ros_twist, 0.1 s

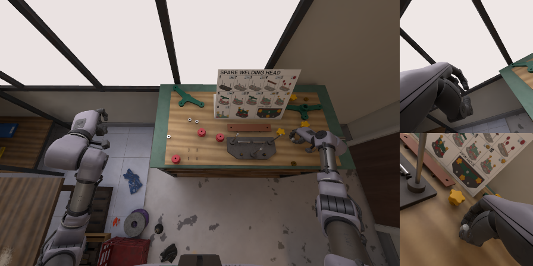R 502 -551 25, 0 0 -100, 97 25 0, 10, tips 15 34 124, 22 60 125, 5 59 125, -11 40 65, -27 38 59. L 470 380 311, 33 7 -94, -92 -19 -34, 4, tips 15 -32 108, 22 -60 109, 5 -44 74, -11 -40 66, -27 -38 59. Base. Head 0 69. Camera 216 0 854, 36 0 -93, 0 -100 0

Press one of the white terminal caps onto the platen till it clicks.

right_twist: {linear: {x: 0.000, y: 0.000, z: 0.000}, angular: {x: 0.00, y: 0.00, z: 0.00}}
right_gripper: {position: 0.000}
right_thumb: {thumb_x: 0.000, thumb_y: 0.000, thumb_z: 0.000}
right_index: {index_x: 0.000, index_y: 0.000, index_z: 0.000}
right_middle: {middle_x: 0.000, middle_y: 0.000, middle_z: 0.000}
right_ring: {ring_x: 0.000, ring_y: 0.000, ring_z: -0.011}
right_little: {little_x: 0.000, little_y: 0.000, little_z: 0.000}
left_twist: {linear: {x: 0.000, y: 0.000, z: 0.000}, angular: {x: 0.00, y: 0.00, z: 0.00}}
left_gripper: {position: 0.004}
left_thumb: {thumb_x: 0.000, thumb_y: 0.000, thumb_z: 0.000}
left_index: {index_x: 0.000, index_y: 0.000, index_z: 0.000}
left_middle: {middle_x: 0.000, middle_y: 0.000, middle_z: 0.000}
left_ring: {ring_x: 0.000, ring_y: 0.000, ring_z: 0.000}
left_little: {little_x: 0.000, little_y: 0.000, little_z: 0.000}
cmd_vel: {linear: {x: 0.000, y: 0.000}, angular: {z: 0.00}}
head: {pan: 0.00, tilt: 0.00}
